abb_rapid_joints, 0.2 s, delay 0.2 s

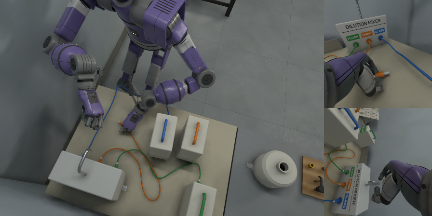R joints 93 1 -58 96 30 -76 -10, 564 160 1088, 65 -7 -76, 26 95 14, 12, tips 18 28 106, 18 66 107, 7 43 74, -10 40 66. L joints 18 49 -28 121 10 -43 70, 428 178 780, 17 -38 -91, -98 -17 -11, 3, tips 18 -34 106, 18 -59 107, 6 -44 68, -10 -40 60. Torso joints 433. Base. Camera 669 494 1840, -38 -17 -91, -51 86 5
T_ROB_R: MoveAbsJ [93.4,1.4,-58.1,96.0,29.6,-75.5,-10.3], vmax, fine, tool0;
T_ROB_R: g_MoveTo 12.1;
T_ROB_R: Set_thumb [17.8,27.6,106.2];
T_ROB_R: Set_index [17.6,66.3,107.4];
T_ROB_R: Set_middle [6.6,43.3,74.0];
T_ROB_R: Set_ring [-9.8,39.9,66.1];
T_ROB_L: MoveAbsJ [18.4,49.3,-27.7,120.7,10.0,-43.4,69.9], vmax, fine, tool0;
T_ROB_L: g_MoveTo 3.0;
T_ROB_L: Set_thumb [18.0,-33.6,106.2];
T_ROB_L: Set_index [18.5,-59.5,107.2];
T_ROB_L: Set_middle [6.2,-43.8,67.5];
T_ROB_L: Set_ring [-9.8,-40.5,60.1];
Set_torso [432.9];
Set_base [0.0,0.0,0.0];

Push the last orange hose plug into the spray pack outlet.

T_ROB_R: g_MoveTo 12.5;
T_ROB_R: Set_thumb [17.7,27.5,106.2];
T_ROB_R: Set_index [17.7,65.7,107.7];
T_ROB_R: Set_middle [6.6,43.3,74.1];
T_ROB_R: Set_ring [-9.8,39.9,66.2];
T_ROB_L: MoveAbsJ [16.6,48.8,-23.9,126.1,10.1,-47.0,73.5], vmax, fine, tool0;
T_ROB_L: g_MoveTo 0.0;
T_ROB_L: Set_thumb [19.1,-41.6,102.1];
T_ROB_L: Set_index [19.4,-51.5,104.2];
T_ROB_L: Set_middle [6.3,-43.8,63.5];
T_ROB_L: Set_ring [-9.8,-41.5,57.0];
Set_base [0.1,0.0,0.0];
